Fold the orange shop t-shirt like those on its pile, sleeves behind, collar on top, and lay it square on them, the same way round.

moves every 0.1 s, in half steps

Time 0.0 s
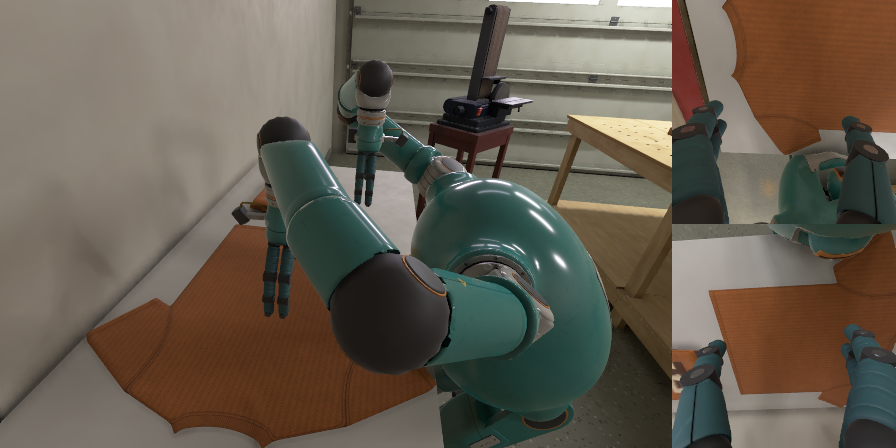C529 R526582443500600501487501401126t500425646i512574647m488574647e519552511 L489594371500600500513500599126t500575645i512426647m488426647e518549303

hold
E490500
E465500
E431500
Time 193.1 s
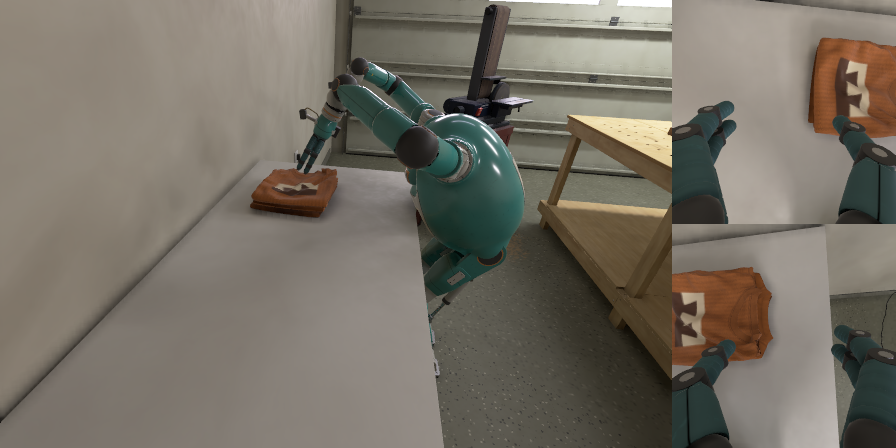C529 R504589639456590501514505599109t500436645i512563646m488562646e574560693 L488589510457590511514495599110t500564646i512438647m488437647e552557443

hold
hold
hold
hold
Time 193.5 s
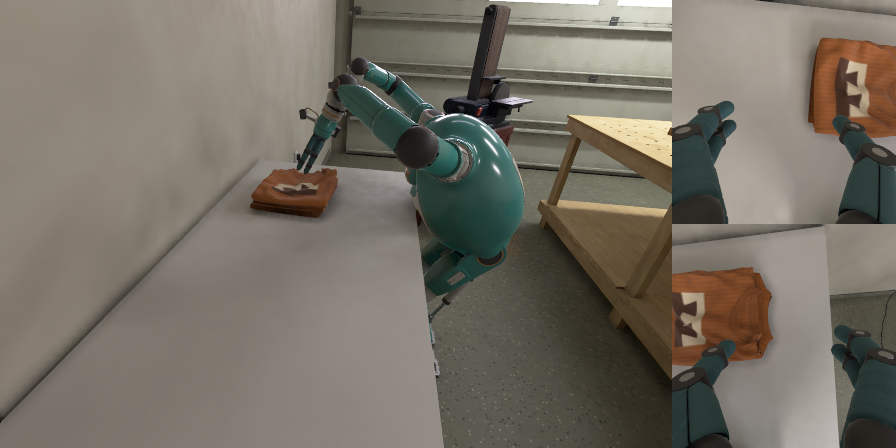C529 R504589639456590501514505599109t500436645i512563646m488562646e574560693 L488589510457590511514495599110t500564646i512438647m488437647e552557443

done
